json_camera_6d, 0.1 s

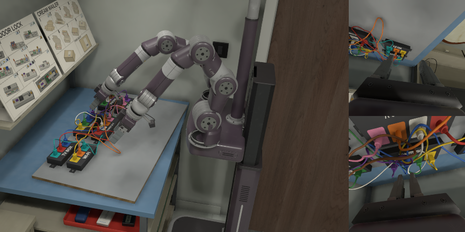R -397 -52 1889, -61 59 53, -28 46 -84, 18. L -239 76 1554, -61 65 45, -10 50 -86, 70. Base. Camera 1074, 6 -86 -51
{"right": {"position": [-0.397, -0.052, 1.889], "rotation": [0.740, 0.662, 0.121, -0.276, 0.463, -0.842], "gripper": 0.018}, "left": {"position": [-0.239, 0.076, 1.554], "rotation": [0.784, 0.570, 0.245, -0.096, 0.501, -0.860], "gripper": 0.070}, "base": [0.000, 0.000, 0.000]}

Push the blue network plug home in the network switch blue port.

{"right": {"position": [-0.356, -0.081, 1.881], "rotation": [0.744, 0.657, 0.123, -0.277, 0.470, -0.838], "gripper": 0.058}, "left": {"position": [-0.238, 0.076, 1.554], "rotation": [0.783, 0.571, 0.245, -0.095, 0.500, -0.861], "gripper": 0.070}, "base": [0.000, 0.000, 0.000]}
